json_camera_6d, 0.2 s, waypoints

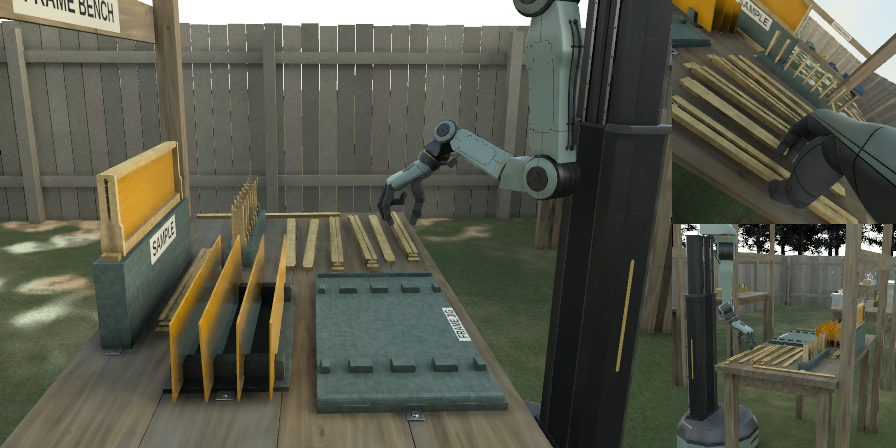R 182 -15 1620, -3 97 25, -100 -2 -4, 42, tips 20 25 148, 31 87 150, 8 86 150, -14 48 80. Base. Camera 440, 0 -97 -26
{"arm": {"position": [0.182, -0.015, 1.620], "rotation": [0.034, 0.254, -0.967, -0.999, -0.016, -0.039], "gripper": 0.042, "thumb": [0.020, 0.025, 0.148], "index": [0.031, 0.087, 0.150], "middle": [0.008, 0.086, 0.150], "ring": [-0.014, 0.048, 0.080]}, "base": [0.000, 0.000, 0.000]}

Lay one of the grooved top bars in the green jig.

{"arm": {"position": [0.180, 0.005, 1.627], "rotation": [0.034, 0.254, -0.967, -0.999, -0.015, -0.040], "gripper": 0.029, "thumb": [0.020, 0.032, 0.148], "index": [0.031, 0.079, 0.150], "middle": [0.008, 0.079, 0.150], "ring": [-0.014, 0.048, 0.080]}, "base": [0.000, 0.000, 0.000]}
